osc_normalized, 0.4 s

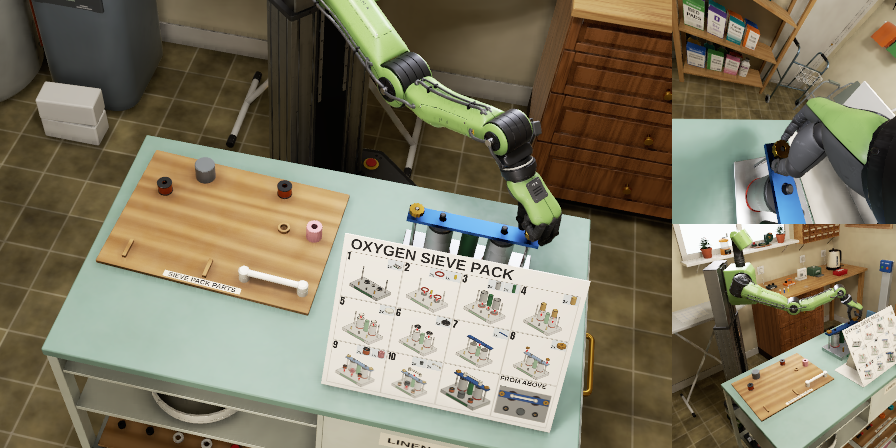R 756 -124 152, 0 0 -100, 100 7 0, 19, tips 14 23 124, 16 70 125, 7 44 70, -10 42 62. Base. Camera 1391 -1109 1500, -49 39 -78, 58 81 4

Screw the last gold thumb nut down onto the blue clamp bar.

[0.000, 0.000, 0.000, 0.000, 0.000, 0.000, 0.88, -0.085, 0.069, -0.002, 0.091, -0.060, 0.000, 0.000, 0.000, 0.000, 0.000, 0.000, 0.000, 0.000, 0.000, 0.000]
